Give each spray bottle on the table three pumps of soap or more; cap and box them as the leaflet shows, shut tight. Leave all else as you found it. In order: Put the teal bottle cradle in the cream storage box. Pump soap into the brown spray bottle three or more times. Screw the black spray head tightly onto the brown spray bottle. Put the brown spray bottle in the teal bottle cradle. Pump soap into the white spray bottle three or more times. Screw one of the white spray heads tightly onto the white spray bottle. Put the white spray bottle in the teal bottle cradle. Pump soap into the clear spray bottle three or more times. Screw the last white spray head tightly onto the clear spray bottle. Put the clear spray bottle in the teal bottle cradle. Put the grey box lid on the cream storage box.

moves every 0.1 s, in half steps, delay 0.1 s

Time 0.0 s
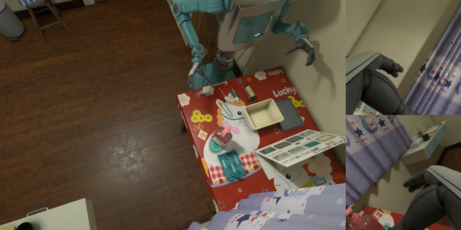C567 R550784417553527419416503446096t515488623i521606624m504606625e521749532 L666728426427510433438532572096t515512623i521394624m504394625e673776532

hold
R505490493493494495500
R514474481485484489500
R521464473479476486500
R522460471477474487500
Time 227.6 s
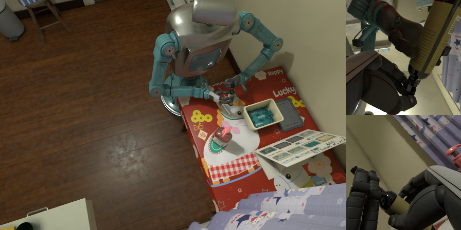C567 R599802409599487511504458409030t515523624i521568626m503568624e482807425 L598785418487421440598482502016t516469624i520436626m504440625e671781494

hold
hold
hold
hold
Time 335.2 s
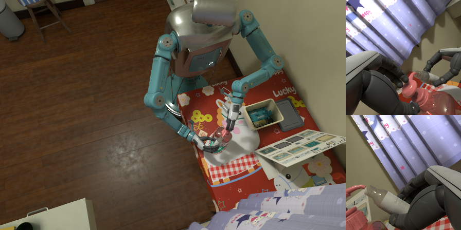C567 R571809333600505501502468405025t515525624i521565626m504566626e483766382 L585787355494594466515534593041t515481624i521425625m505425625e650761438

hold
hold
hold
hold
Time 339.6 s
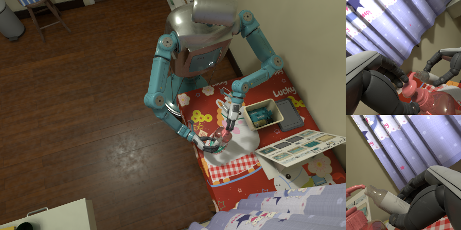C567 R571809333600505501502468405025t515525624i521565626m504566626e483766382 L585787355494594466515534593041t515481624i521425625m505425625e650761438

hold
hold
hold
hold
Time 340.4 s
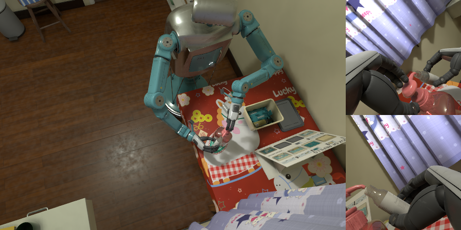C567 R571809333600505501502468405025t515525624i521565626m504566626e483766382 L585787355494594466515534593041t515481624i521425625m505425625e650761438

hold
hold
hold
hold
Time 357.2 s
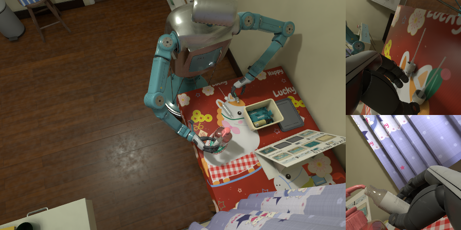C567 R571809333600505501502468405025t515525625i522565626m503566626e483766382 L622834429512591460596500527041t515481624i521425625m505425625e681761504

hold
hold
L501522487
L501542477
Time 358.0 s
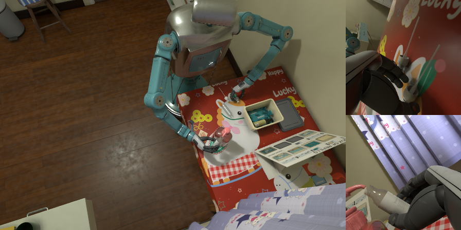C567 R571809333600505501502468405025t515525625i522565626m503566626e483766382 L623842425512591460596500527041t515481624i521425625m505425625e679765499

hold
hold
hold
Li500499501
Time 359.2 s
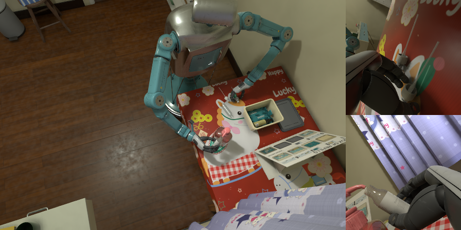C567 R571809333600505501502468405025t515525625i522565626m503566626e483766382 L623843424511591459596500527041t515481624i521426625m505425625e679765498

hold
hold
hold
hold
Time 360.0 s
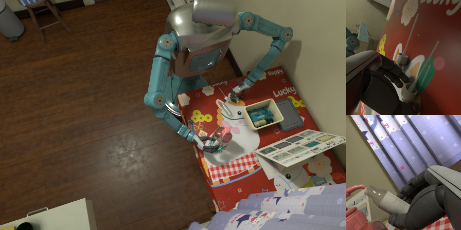C567 R571809333600505501502468405025t515525625i522565626m503566626e483766382 L623843424511591459596500527041t515481624i521425625m505425625e679765498

hold
Li500497500
hold
hold
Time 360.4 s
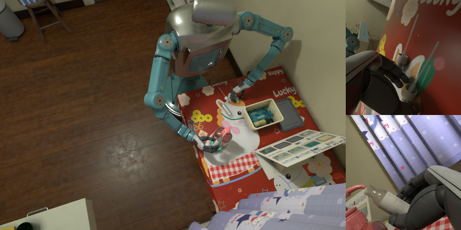C567 R571809333600505501502468405025t515525625i522565626m503566626e483766382 L623843424511591459596500527041t515481624i521426626m505425625e679765498

hold
hold
hold
hold
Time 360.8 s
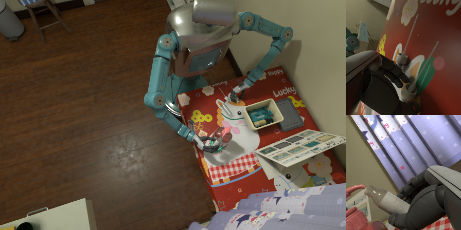C567 R571809333600505501502468405025t515525625i522565626m503566626e483766382 L623843424511591459596500527041t515481624i521425625m505425625e679765498

hold
hold
hold
hold
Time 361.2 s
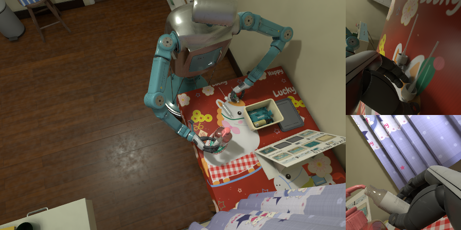C567 R571809333600505501502468405025t515525625i522565626m503566626e483766382 L623843424511591459596500527041t515481624i521425625m505425625e679765498

hold
hold
hold
hold
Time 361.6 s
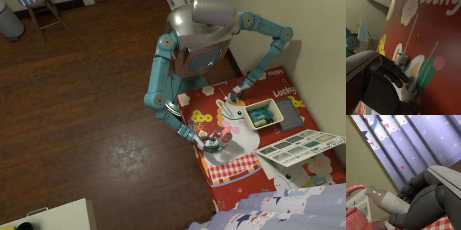C567 R571809333600505501502468405025t515525625i522565626m503566626e483766382 L623843424511591459596500527041t515481624i521425625m505425625e679765498

hold
hold
hold
Rm501494497
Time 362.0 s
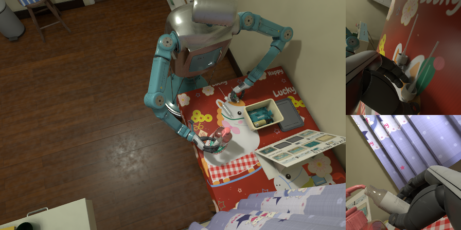C567 R571809333600505501502468405025t515525625i522565626m503566626e483766382 L623843424511591459596500527041t515481624i521425625m505425625e679765498

hold
Li501498501
hold
hold
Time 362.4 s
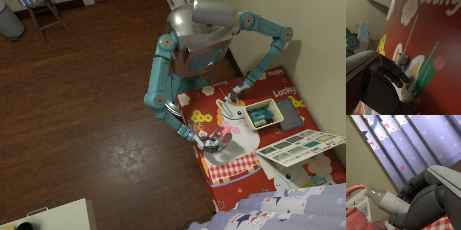C567 R571809333600505501502468405025t515525625i522565626m504565625e483766382 L623843424511591459596500527041t515481624i521425625m505425625e679765498

hold
hold
Li500498500
hold
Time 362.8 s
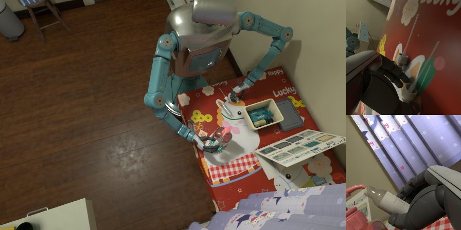C567 R571809333600505501502468405025t515525625i522565626m504565625e483766382 L623843424511591459596500527041t515481624i521426626m505425625e679765498

hold
hold
hold
hold
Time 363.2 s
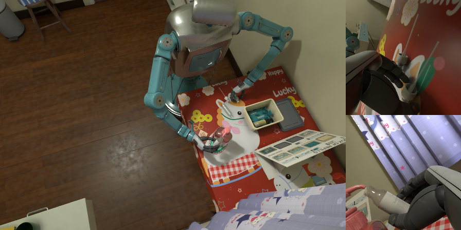C567 R571809333600505501502468405025t515525625i522565626m504565625e483766382 L623843424511591459596500527041t515481624i521425626m505425625e679765498

Li501498500
hold
hold
Li500498500
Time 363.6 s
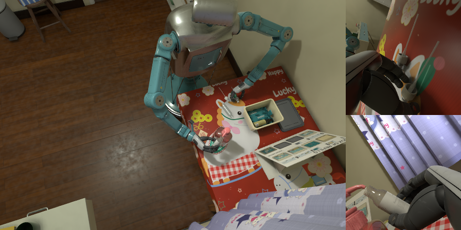C567 R571809333600505501502468405025t515525625i522565626m504565625e483766382 L623843424511591459596500527041t515481624i521425625m505425625e679765498

hold
Lt500498500i500502500m500503500
L500502502t500496500i500504500m500505500
L501504504m500505500
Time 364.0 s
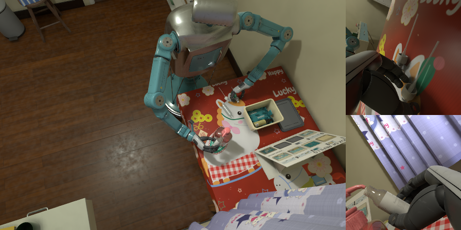C567 R571809333600505501502468405025t515525625i522565626m504565625e483766382 L623843424511591459596500528041t515481624i521425625m505426625e679765498

L501504504t500496500i500505500m500505500
Lt500497500i500505500m499505500
Lt500497500i500505500m499505500
Lt500497500i500505500m500505500
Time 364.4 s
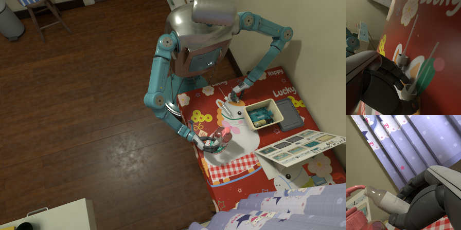C567 R571809333600505501502468405025t515525625i522565626m504565625e483766382 L623843424511591459596501527032t515477624i521428625m504432625e679765498

Lt500497501i500506500m500505500
Lt500497501i501506500m500505500
Lt500496500i501507500m500505500
L504500501i501507500m500506500
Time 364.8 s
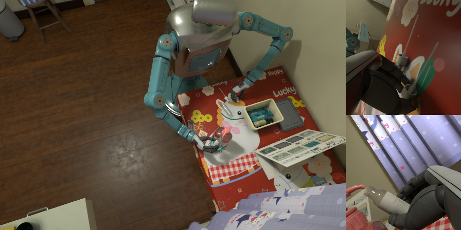C567 R571809333600505501502468405025t515525625i522565626m504565625e483766382 L623843424511591459596501527024t515474625i521432626m504438626e679765498

L504482501t500499499i500508499m500501499
Ri498486495m500495499 L500460500500500498500i500508499m500500499
L495438495491504498500t500494499i500504499m500503499
L489432488483506496500t501485497i499506498m500506499
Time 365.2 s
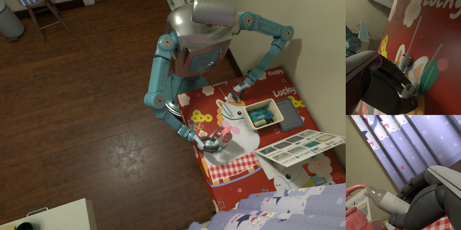C567 R571809333600505501502468405025t515525625i521565626m504565625e483766382 L623839425512591459596500528020t515474625i521438626m504440625e680764499

L481442479474510495500t501482496i499507497m500506498
L476458474468514495500t501486496i499507497
L472464473466514493500t501486496i500509497
L469462472464514493500m501505498
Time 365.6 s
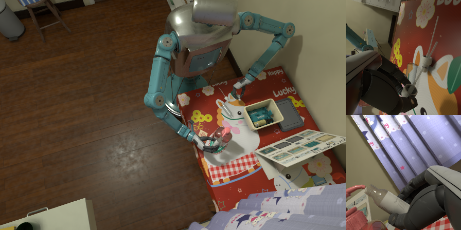C567 R571809333600505501502468405025t515525625i520565626m504565625e483766382 L619827420511582444598501520017t515472625i521438626m503442626e681761501

L465460473464514493500
L463460471464514493500
L461458470464512495500
L461458470464512495500
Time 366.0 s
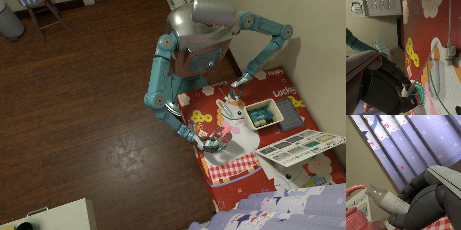C567 R571809333600505501502468405025t515525625i520565626m504565625e483766382 L612818413508564424599500510017t515472624i522438626m504441626e679766501

L457456470462512496500
R498500498 L455454471462512496500
R481496496498500498500 L452450469463510498500
R465488497495502497500 L451448470463510498500
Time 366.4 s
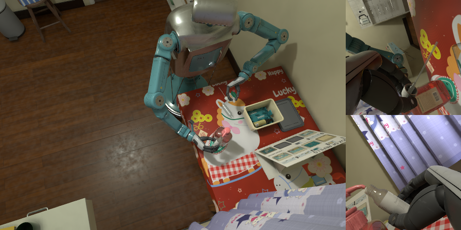C567 R571809333600505501502468405025t515525625i520565626m504565625e483766382 L603808406502541409600498502017t515472624i522438626m504441626e676773499

R461468527492502493500 L447446471463510498500
R470444562492502490500e442470506 L447442471463510498500
R483436583491504488500 L445438473461508498500
R497442591495504485500 L445436473461506498500
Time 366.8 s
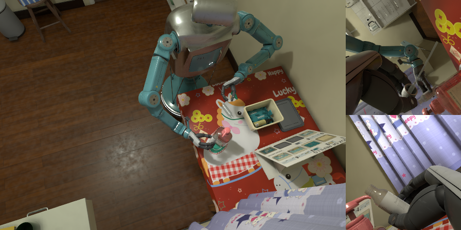C567 R564802339600501499499464407025t515525625i520565626m504565625e474762383 L592795400496516401600496495017t515472624i522438626m504441626e670782494

R515460597502504479500 L443434473463506498500t502485496m500506497
R530480600511506473500 L442430476463506498500
R535508597518506471500t501520495e537554508 L440426478461504500500
R532526591525506474500 L440422480461502500500
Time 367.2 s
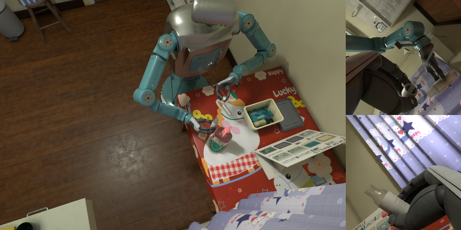C567 R566793359599487494490466407025t515525625i520565626m504565625e469765386 L579780394491488401599493492017t516472624i522438626m504442625e662791486

R519538588529506475500 L441418484461502498500
R507542589532508477500 L446420487465502497500t501486497
R495542589533508481500 L466448493477500499500
R488540586529506483500e518556535 L487480499
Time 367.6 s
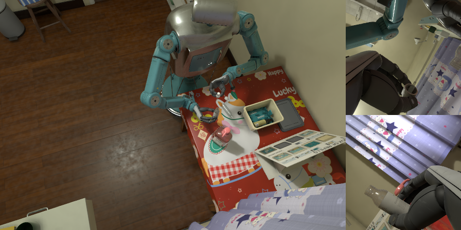C567 R570799377595471484480488403025t514525625i520564625m504565625e477779391 L567762391489461408599490493017t516472624i522438626m504442625e651797475

R489524555518504490500
R496508521
hold
hold
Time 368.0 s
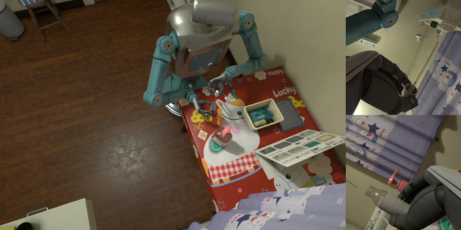C567 R568804389591467476476504403025t514525625i520564625m504565625e479787396 L566759390490458410599489494017t516472625i522438626m504442625e649798473

hold
hold
hold
hold
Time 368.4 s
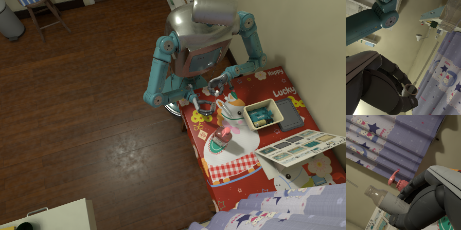C567 R568804389591467477477503403025t514525625i520564625m504565625e479787396 L566759390490458410599489493017t516472625i522438626m504442625e649798473

hold
hold
hold
Lt500486496i499508498
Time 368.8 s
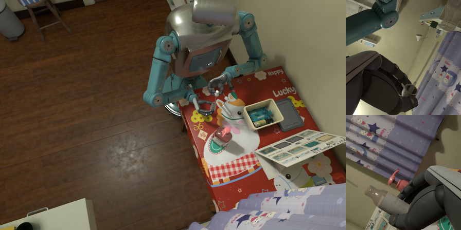C567 R568804389591467477477503403025t514525625i520564625m504565625e479787396 L566759390490458410599489493017t516472625i522438626m504442625e649798473

hold
hold
hold
hold
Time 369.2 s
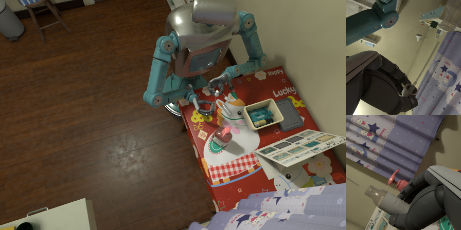C567 R568804389591467477477503403025t514525625i520564625m504565625e479786396 L566759390490458410599489493017t516472625i521438626m504442625e649798473

hold
hold
hold
hold
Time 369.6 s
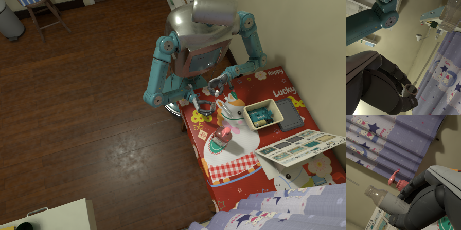C567 R568804389591467477477503403025t514525625i520564625m504565625e479786396 L566759390490458410599489493017t516472625i521438626m504442625e649798473

hold
hold
Rt503520494i501487496
hold
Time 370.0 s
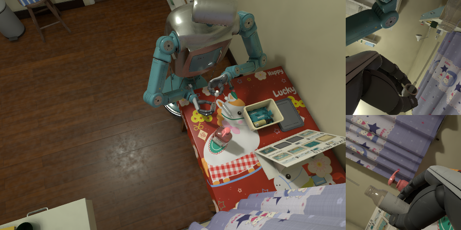C567 R568804389591467477477503403025t514525625i520564625m504565625e479786396 L566759390490458410599489493017t516472625i521438626m504442625e649798473

hold
hold
hold
hold
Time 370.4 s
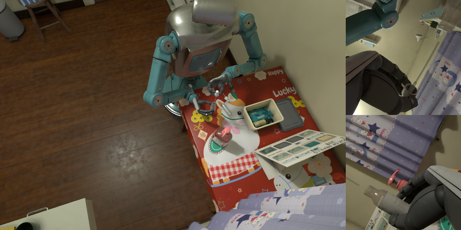C567 R568804389591467477477503403025t515525624i522564626m504565626e479786396 L566759390490458410599489493017t516472625i521438626m504442625e649798473

hold
hold
hold
hold
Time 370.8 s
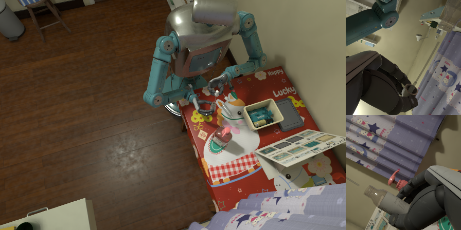C567 R568804389591467477477503403025t515525624i522564626m504565626e479786396 L566759390490458410599489493017t516472625i521438626m504442625e649798473

hold
hold
hold
hold
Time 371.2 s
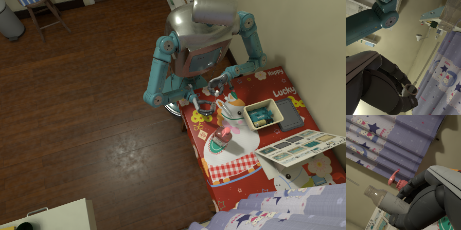C567 R568804389591467477477503403025t515525624i522564626m504565626e479786396 L566759390490458410599489493017t516472625i521438626m504442625e649798473

Lt499486496
hold
hold
hold
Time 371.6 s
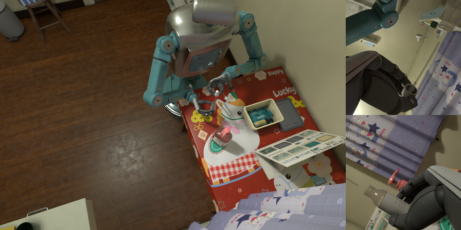C567 R568804389591467477477503403025t515525624i522564626m504565626e479786396 L566759390490458410599489493017t515472625i521438626m504442625e649798473

hold
hold
hold
hold
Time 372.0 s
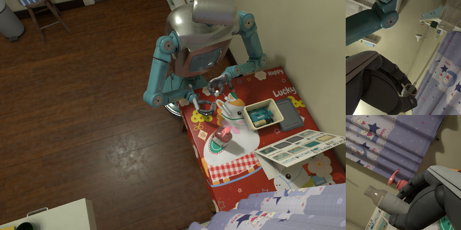C567 R568804389591467477477503403025t515525624i522564626m504565626e479786396 L566759390490458410599489493017t515472625i521438626m504442625e649798473

Rt504520495m500495498
hold
hold
hold
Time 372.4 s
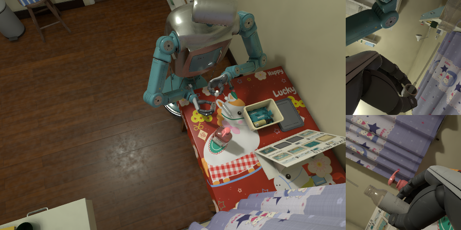C567 R568804389591467477477503403025t516525625i522564626m504565625e479786396 L566759390490458410599489493017t515472625i521438626m504442625e649798473

hold
hold
hold
hold
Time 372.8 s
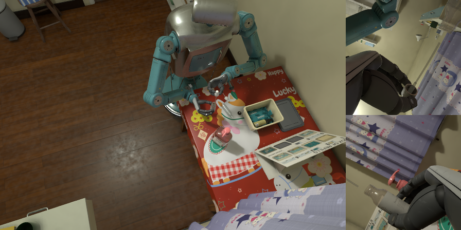C567 R568804389591467477477503403025t516525625i522564626m504565625e479786396 L566759390490458410599489493017t515472625i521438626m504442625e649798473

hold
hold
hold
hold
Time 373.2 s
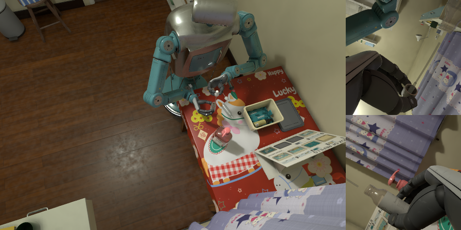C567 R568804389591467477477503403025t516525625i522564626m504565625e479786396 L566759390490458410599489493017t515472625i521438626m504442625e649798473

hold
hold
hold
hold
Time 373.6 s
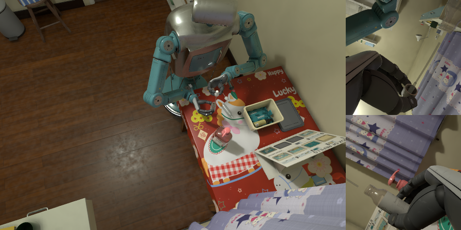C567 R568804389591467477477503403025t516525625i522564626m504565625e479786396 L566759390490458410599489493017t515472625i521438626m504442625e649798473

Rt501521494i498487496
hold
hold
hold
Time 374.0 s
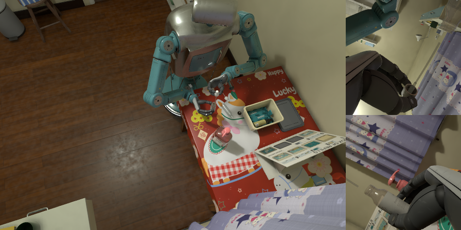C567 R568804389591467477477503403025t515525625i521565626m504565625e479786396 L566759390490458410599489493017t515472625i521438626m504442625e649798473

hold
Lt501486496
hold
hold
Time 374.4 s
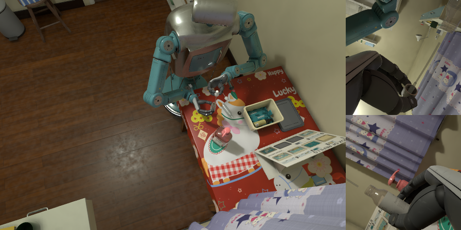C567 R568804389591467477477503403025t515525624i520565626m504565625e479786396 L566759390490458410599489493017t515472625i521438626m504442625e649798473

hold
hold
hold
hold
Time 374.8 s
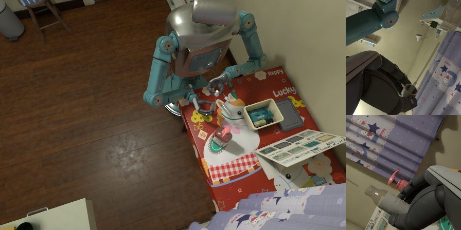C567 R568804389591467477477503403025t515525624i520565626m504565625e479786396 L566759390490458410599489493017t515472625i521438626m504442625e649798473

hold
hold
hold
hold
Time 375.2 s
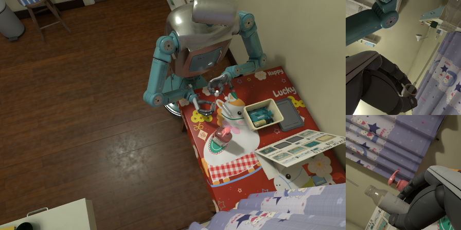C567 R568804389591467477477503403025t515525624i520565626m504565625e479786396 L566759390490458410599489493017t515472625i521438626m504442625e649798473

hold
hold
hold
hold
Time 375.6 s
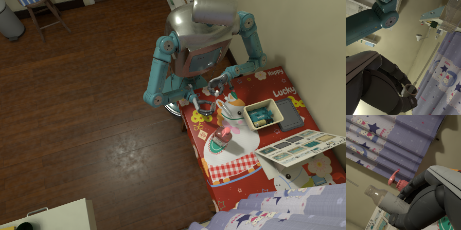C567 R568804389591467477477503403025t515525624i520565626m504565625e479786396 L566759390490458410599489493017t515472625i521438626m504442625e649798473

hold
hold
hold
hold
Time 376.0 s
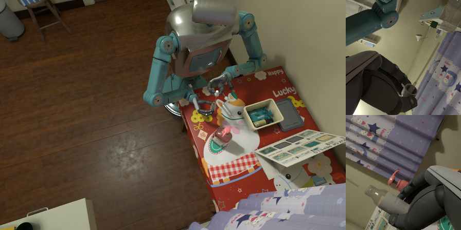C567 R568804389591467477477503403025t515525624i520565626m504565625e479786396 L566759390490458410599489493017t515472625i521438626m504442625e649798473

hold
hold
hold
hold
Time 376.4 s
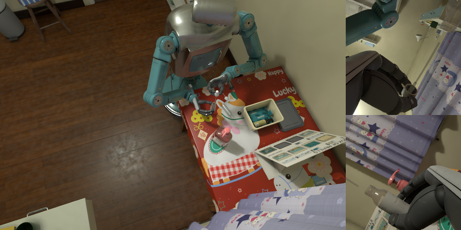C567 R568804389591467477477503403025t515525624i520565626m504565625e479786396 L566759390490458410599489493017t515472625i521438626m504442625e649798473

hold
hold
hold
hold
